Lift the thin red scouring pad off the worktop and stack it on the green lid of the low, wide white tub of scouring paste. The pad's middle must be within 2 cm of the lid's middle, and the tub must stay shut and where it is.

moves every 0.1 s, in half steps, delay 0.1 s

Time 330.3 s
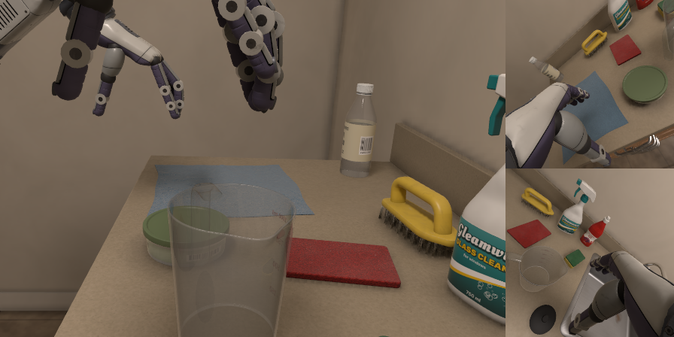C518 R488510320500600500599500511096t515488623i521606624m504606625r487607622l472604602e461473234 L458534421500600500401500489096t515512623i521394624m504394625r487393622l472396602e366528439

hold
L514500492500494500500
L535500482500482500500
L549500479500474500500e532438517
L548502480500474500500e551472506
L546504479500478500500e565518494
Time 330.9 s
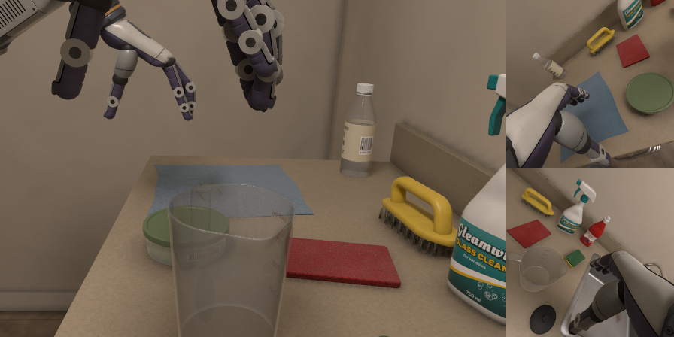C518 R488510320500600500599500511096t515488623i521606624m504606625r487607622l472604602e461473234 L465534417500600500403500475096t515512623i521394624m504394625r487393622l472396602e372519442

L547506477500478500500
L563506471501472498500
L581508461501466498500
L595512453500460500500
L601516452500458500500
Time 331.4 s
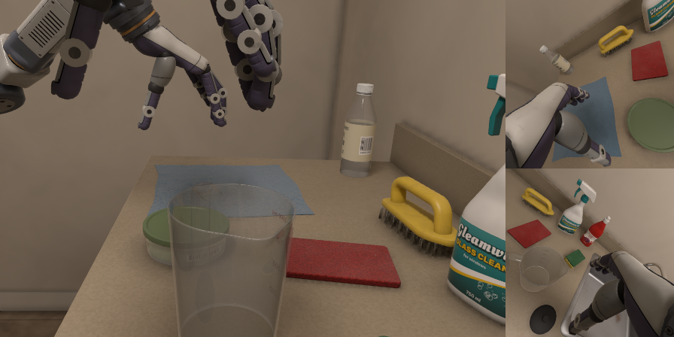C518 R488510321500600500599500511096t515488623i521606624m504606625r487607622l472604602e461473235 L485536408500600500415500447096t515512623i521394624m504394625r487393622l472396602e399530433

L601518452503458499500
L598520453503458499500
L595522453501458498500
L597526454500458500500
L596532456501458498500
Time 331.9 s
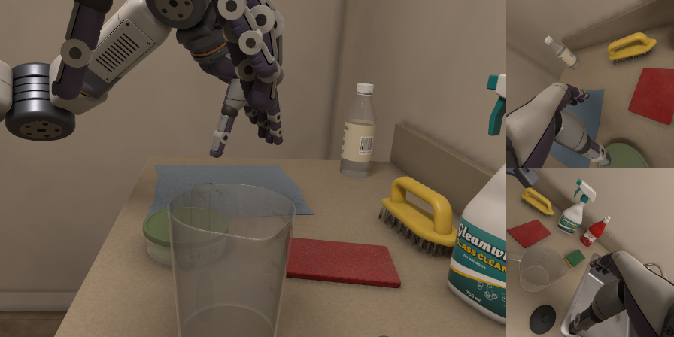C518 R488510321500600500599500511096t515488623i521606624m504606625r487607622l472604602e461473234 L507541398500600500436500423096t515512623i521394624m504394625r487393622l472396602e426533413

L594536455501458498500
L593540457501458498500
L592544458500458500500
L582552464500458500500
L571558466501458498500
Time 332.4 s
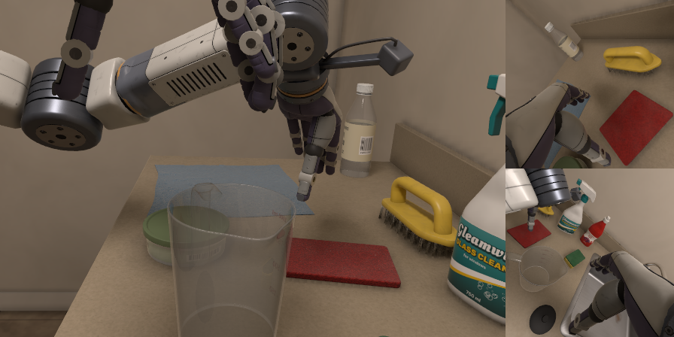C518 R488510320500600500599500511096t515488623i521606624m504606625r487607622l472604602e461473234 L529551387499600501468501405096t515512623i521394624m504394625r487393622l472396602e445527387

L550558477501462498500
L530552486499468497500
L511538497499480497500
hold
L501506503500498500500
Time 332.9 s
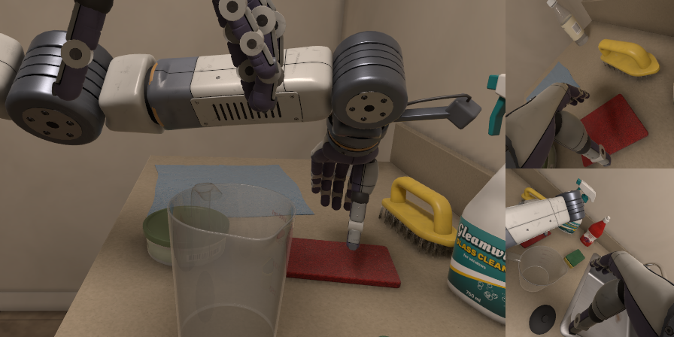C518 R488510320500600500599500511096t515488623i521606624m504606625r487607622l472604602e461473234 L536561384500600501490501400096t515512623i521394624m504394625r487393622l472396602e451520370

hold
L501500498
hold
hold
L497522501
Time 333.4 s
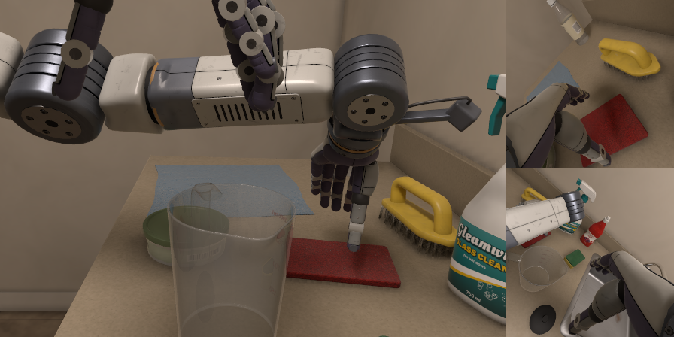C518 R488510320500600500599500511096t515488623i521606624m504606625r487607622l472604602e461473234 L537561384500600501490501400096t515512623i521394624m504394625r487393622l472396602e451519370

L496542500
L496556500
L498550499
L498542499
L498532499
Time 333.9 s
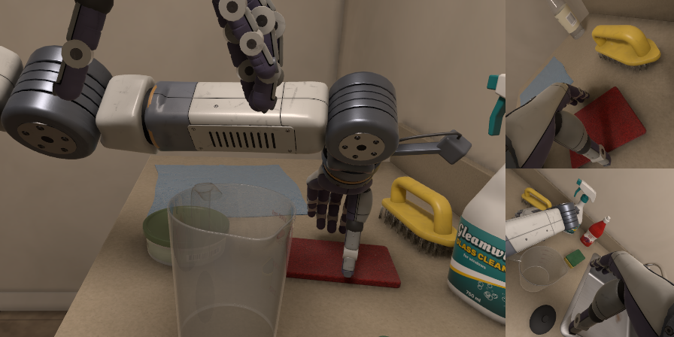C518 R488510320500600500599500511096t515488623i521606624m504606625r487607622l472604602e461473234 L536573384500600501490501400096t515512623i521394624m504394625r487393622l472396602e450524369

L500524500
L500518500
hold
hold
L501512503
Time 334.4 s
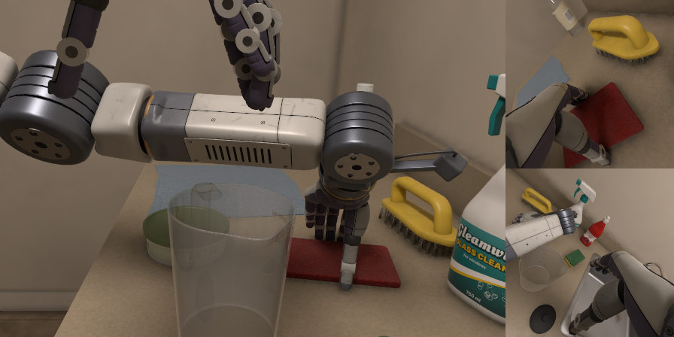C518 R488510320500600500599500511096t515488623i521606624m504606625r487607622l472604602e461473234 L536574383500600502490502400096t515512623i521394624m504393625r487393622l472396602e450525368

L501512503
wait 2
L501508503t500489501i500511501m500514501r500512500l500509504
L501506503
L501504503t500487501i500513500r500512500
L500506500t500485501i500512500m500513501r500512500l501506503
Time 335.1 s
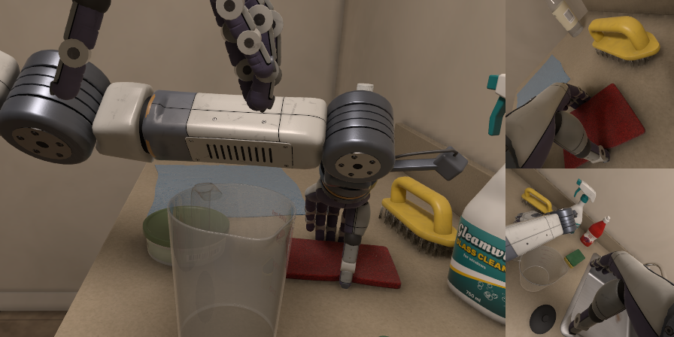C518 R488510320500600500599500511096t515488623i521606624m504606625r487607622l472604602e461473234 L536574384500600502490502400083t515503624i521407625m504403625r487405622l472404606e450525368

Lt500485500i500513500m500512500r500512500l501514503
Lt500486500i500513500m500512500r500512500l501513503
Lt500485500i500506500m500512500r500510500l500508501
Li500505500m500511500r500505500l500504500
Lt500493500i500505500m500505500r500505500
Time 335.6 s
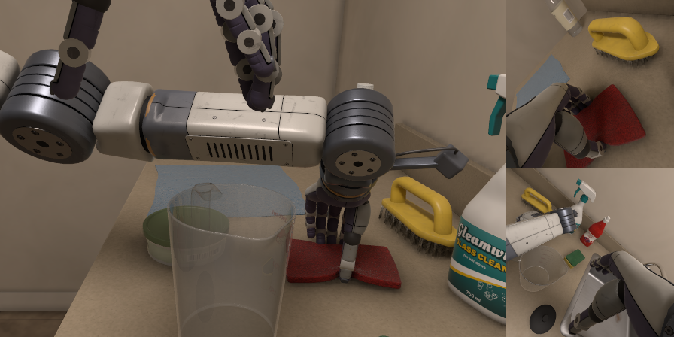C518 R488510320500600500599500511096t515488623i521606624m504606625r487607622l472604602e461473234 L536574383500600501490501400061t515493624i521418625m504417625r487419622l473418609e450525368

Lt500494500m500505500
Lt500494500
Lt500493500
hold
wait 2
L499508502t500497501i500501500m501500500r500503500l500501500
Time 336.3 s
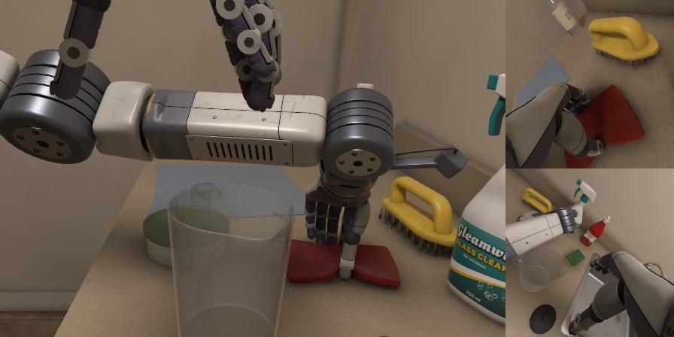C518 R488510320500600500599500511096t515488623i521606624m504606625r487607622l472604602e461473234 L536574383500600501490501400057t515492624i521420625m504420625r487420622l473420609e450525368

L499502502t500490500i500504500m500502500r500505500l500504500
L499492502t501482499i500508499m500504499
L499476502t501476497i500511499m500506499
L500458500t501480497i500511498m500507499r500505500l500503500
L497442501t500490498i500507499m500507499r500507500l500506500
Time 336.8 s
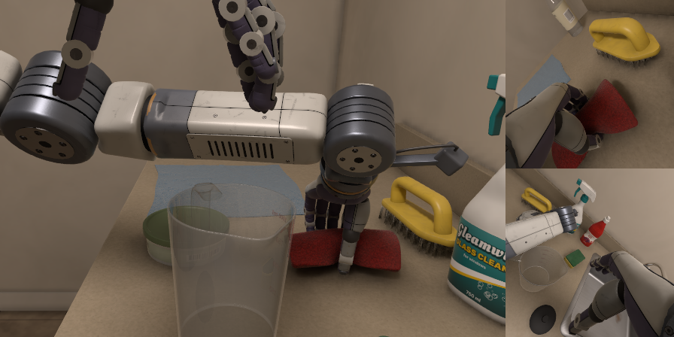C518 R488510321500600500599500511096t515488623i521606624m504606625r487607622l472604602e461473234 L536571384500600501490501400033t516474623i521429625m504424624r487425622l473424609e450524370

L493434500t500499500i500504500m500506500r500508500l500507500e499482525
L485438502t499504502r500507500l500507500
L482448503t499505502m500502501l500505500
L487470502r500504500l500504500
Lm500502501r500503499l500503500
